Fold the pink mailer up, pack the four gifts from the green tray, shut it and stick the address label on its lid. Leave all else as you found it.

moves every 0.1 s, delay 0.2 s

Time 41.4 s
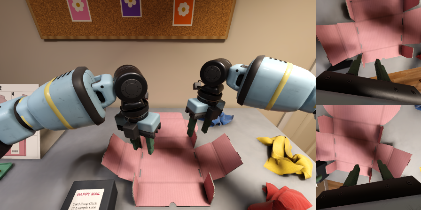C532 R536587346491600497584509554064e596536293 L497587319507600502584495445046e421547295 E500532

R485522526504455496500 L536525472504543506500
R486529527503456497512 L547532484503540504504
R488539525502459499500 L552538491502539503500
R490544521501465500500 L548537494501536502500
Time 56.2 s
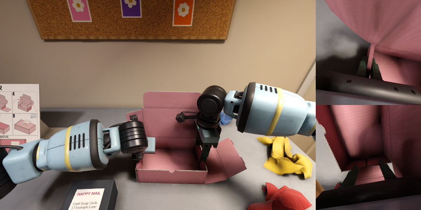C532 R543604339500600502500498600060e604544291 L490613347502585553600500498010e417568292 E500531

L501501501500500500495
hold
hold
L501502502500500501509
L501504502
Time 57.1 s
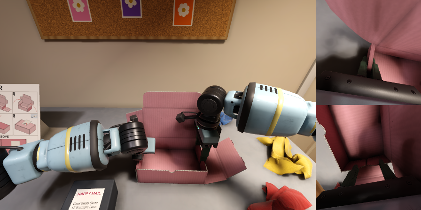C532 R543604339500600502500498600060e604544291 L490615347502584553600500498010e417569292 E500531

L501518501
L501520501
L501521502
L501523502
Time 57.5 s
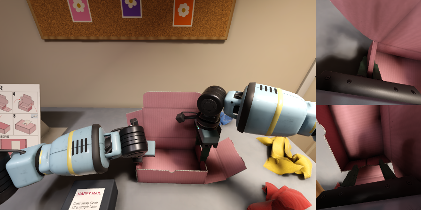C532 R543604340500600502500498600060e604544291 L490617347502585553600499498010e417571292 E500531

Le502506499
hold
hold
hold
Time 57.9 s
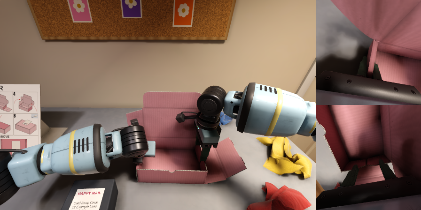C532 R543604340500600502500498600060e604544292 L490618347502586551600499498010e417571292 E500531

R506495501498503501500 L501516503
R512480502500508503493 L501513503
R522475505505521506500e527489484 L501512503
R531482507509535509493e538493476
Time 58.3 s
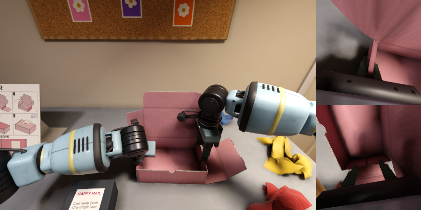C532 R544602339499600502504498600060e605544291 L490618347501586551600500498010e417570292 E500531

R537488508511541511500e541496471 L500512503
R540490509512542512494
R540491510512542512500
R542497508511542512497
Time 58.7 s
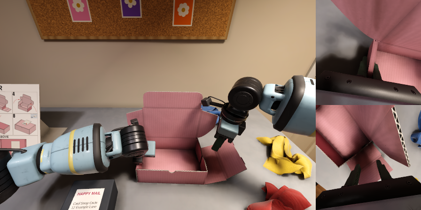C532 R558594342490598519552489585041e619542282 L490619347502586551600500497010e417571292 E500532

R543499508512542511500
R544505508512541511500
R541513507511538510500e519508475
R534520506509532509500
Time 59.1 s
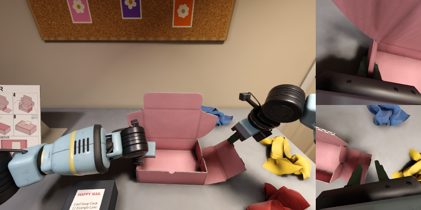C532 R576593345492590542593491536038e633545268 L490619347502586551600499497010e417570292 E500531

R519525504505519505500
R506526502501507502503
R500518501500501500500
hold
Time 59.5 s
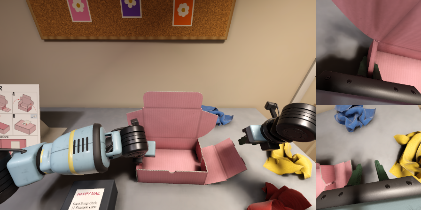C532 R588600347501585553600500498038e639548260 L490618347502586551600500497009e417570292 E500532

hold
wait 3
R500502502
R500502503
R500502503
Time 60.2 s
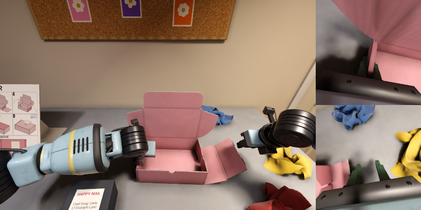C532 R588603347501585553600500498041e639550260 L490618347502586551600500497009e417570292 E500531

hold
hold
R494506501
R486508501499501500505
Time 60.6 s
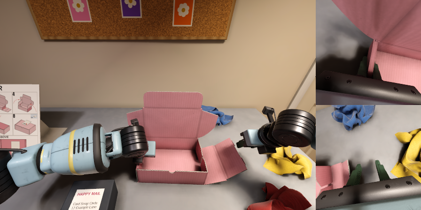C532 R588603347501585553600500498041e639550261 L490618347502586551600500497009e417570292 E500531

R475495501
R468479502500501500510e486490519
R464475503e484487521
R464479504500500499500e481489523
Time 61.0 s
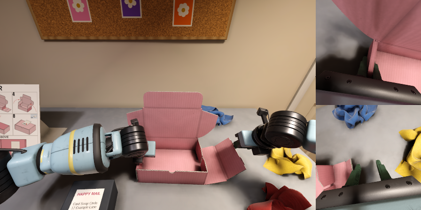C532 R582604347501585553600500497045e637550264 L490618347502586551600500497009e417570292 E500532

R464485504e478492524
R463489504500500500511e477492523
R464495504500500500500
R465501503500500500510
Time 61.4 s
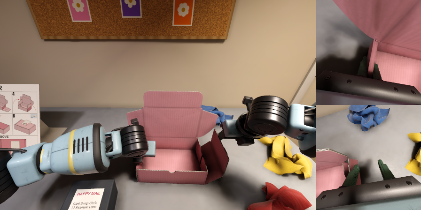C532 R567594347502585553600500497055e629545273 L490618347502586551600500497009e417570292 E500532

R466507503
R468511503
R474514503
R477516502
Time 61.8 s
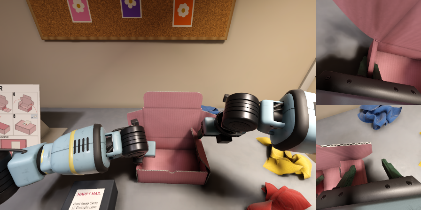C532 R550594348502585553600500497075e617545284 L490619347502586551600500497009e417570292 E500531

R484518502e486505509
R490520502
R494519502
R495520501499500500492
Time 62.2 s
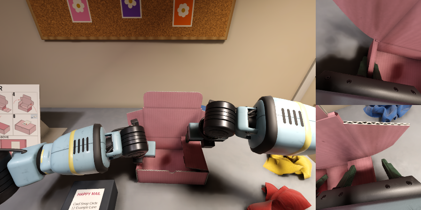C532 R542599348502585553600500497076e611547287 L490618347502586551600500497009e417570292 E500531

R497520501
R499520501500500499484
R501519501
R504517501500500500488
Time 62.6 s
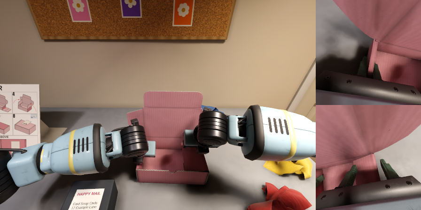C532 R539607348501585553600500497068e609551288 L490618347502586551600500497009e417570292 E500531

R507511501
R508505501499500500490e505498497
R510502501499500500483
R510500501500500500467
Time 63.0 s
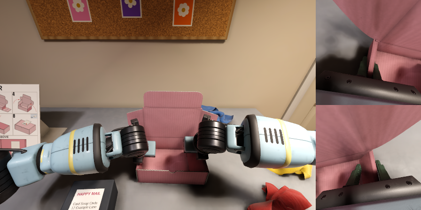C532 R540613348501585553600500497043e610554288 L490618347502586551600500497009e417570292 E500531

R507500501
hold
hold
hold
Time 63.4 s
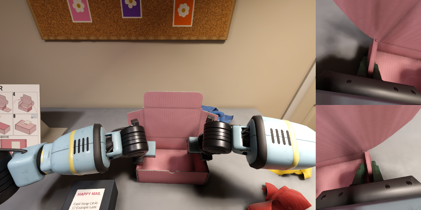C532 R543613348500585553600502497019e613554286 L490618347502586551600499497009e417570292 E500531

hold
hold
R500503502500500499497
R500505502
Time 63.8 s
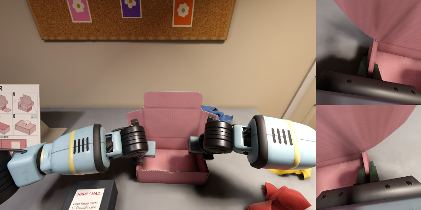C532 R544613348501585553600501497009e613554286 L490618347502586551600500497009e417570292 E500531

R500510502
R500515502500500499509
R500521502
R500519502
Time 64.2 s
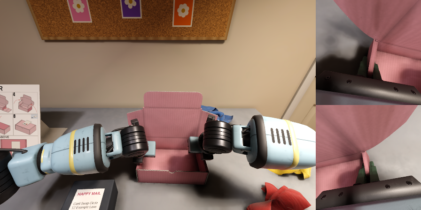C532 R544614349502585553600500497009e613554287 L490619347502586551600500497009e417570292 E500531

R500517501
R500517501 L499512502
R500519501
R500521502
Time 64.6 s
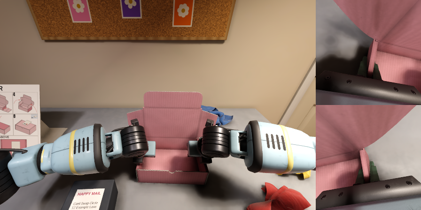C532 R544618349501585552600500497010e612557287 L490619348502586551600500497009e417570292 E500531

R500521502
hold
hold
hold
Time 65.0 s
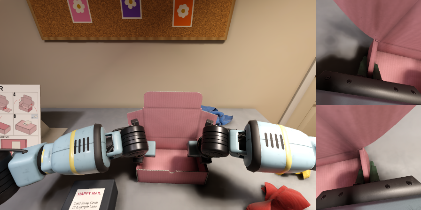C532 R544619349501586551600500497010e612557287 L490619348502586551600500497009e417570292 E500531

hold
R500518502502500499506 L499512502502499501506
R500512502e498503501 L499508504502500501500
R499505502e501498500 L500505504
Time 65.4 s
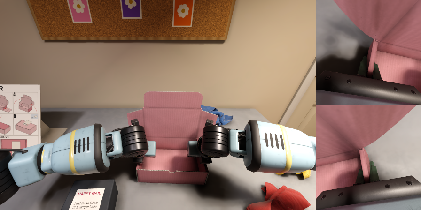C532 R544619349501586551600500497010e612557287 L490619348502586551600500497009e417570292 E500531

R501503498 L502504501
R503503493503499500500 L504504495
R506503484 L507504484
R508503475 L509504474
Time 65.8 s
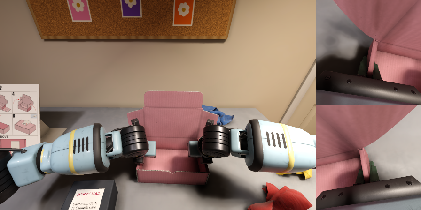C532 R545618347502586550600500496009e612556286 L491618346502586551600500496009e417570291 E500532

R508503468503498499500 L509504467502498501500
R506503464503497499500 L508505463e502506499
R503503463e515501488 L505505461502498501500e501506499
R501503463502497500500e512501490 L503505461502498501500e501507498
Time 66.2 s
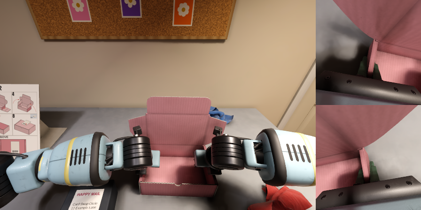C532 R548618336501586551600500497009e618556282 L494618335501586551600500498009e417572291 E500531

R499503466e509503492 L501505465e502508498
R498503471e506505494 L500505471502499501500e502508498
R497503479502498500500e503505497 L499505479e502507498
R497503487e502504498 L500505487e502505499
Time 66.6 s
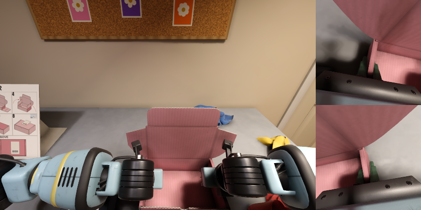C532 R549618322501586551600500499009e623556278 L495618319501586551600500499009e417574290 E500531

R498503493e500503499 L500505494502499501500e502503500
hold
hold
R498502499503499500513 L500503500503499501513
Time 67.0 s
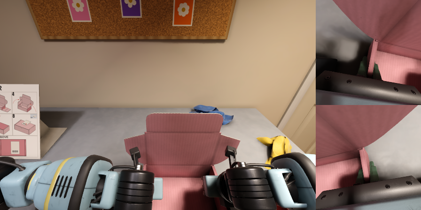C532 R549618317500586550600500500009e624557277 L495618314500586551600500500009e417575290 E500531

R498497499 L500499500
R499480499 L501482500
R501459501502499499500 L499461500502499500504
R509446499500498499500e512469490 L490447501501497500500e494460508
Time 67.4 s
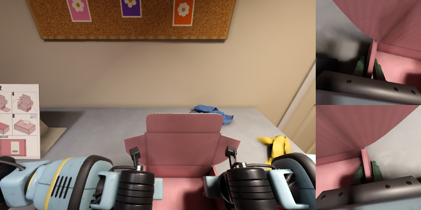C532 R549617316500586551600500500022e625556277 L495617314500586552600500500022e418575290 E500531

R521446498497495498503e521467478 L477447501501493500508e484439506
R539460496493489496500e531477461 L458463502501485500500e472441497
R554476493488484495500e538489450 L441483500500478500508e461456486
R561486492486482494500e536497448 L433494497499476500500e457475479
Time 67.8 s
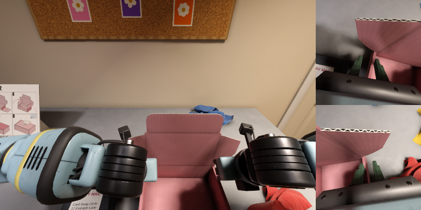C532 R555595316499587549600498506025e630546272 L488596314496585553600500507034e415559292 E500531

R562489493487481494503e527500451 L432497494500476500507e456479474
R563491492487481494500 L432499490500477501500e455485470
R564490492487482494500 L434498488500478501507e457495467
R564490493487482493500 L434499489499477500500e460502464
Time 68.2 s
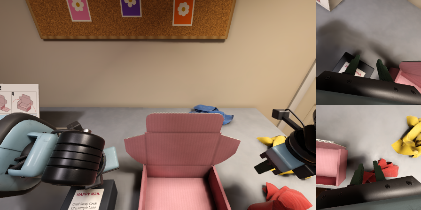C532 R582589313496595531594493533028e644543250 L460593313479585549591499541049e397545284 E500532

R561491493487482493500 L434499493499477500508e462502461
R549492495490486495500 L435498504500477500500
R534495496493490496500 L437499514500477501507
R518498498 L438499521500477501500
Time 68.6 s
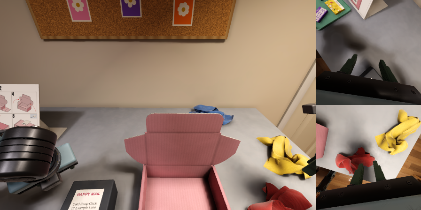C532 R609585310499599513582493557028e649544238 L431593309464585538572500569064e379544268 E500532

L440499525500477501508
L440499525500477500500e493499489
L440498523500478500507e496498493
L439497519500478501500e497499495
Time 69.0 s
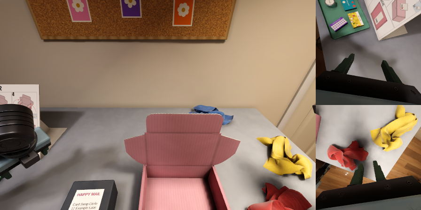C532 R615584309501600509578494562028e649544236 L405592318453585523545500590079e371546257 E500531

L442498515501478501504e499500498
L453498510501482501500
L468499507500488500500
L484499504
